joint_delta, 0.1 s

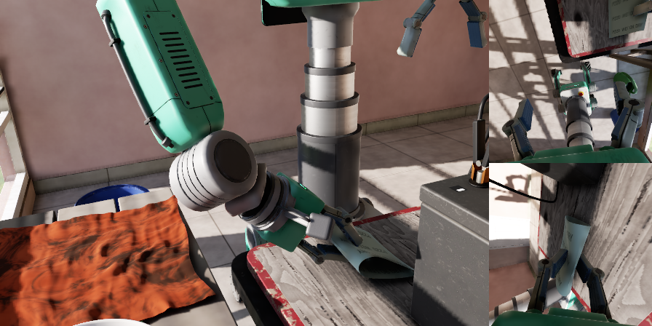R joints 94 36 26 76 22 -46 -46, 522 -274 654, 1 78 -63, 0 -63 -78, 14. L joints 112 4 69 101 109 68 -90, 400 -35 865, 0 0 -100, 0 -100 0, 116. Torso joints 224. Camera 952 -550 975, -88 29 -37, 34 94 -6

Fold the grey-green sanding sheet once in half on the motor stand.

R500500500500500499500499
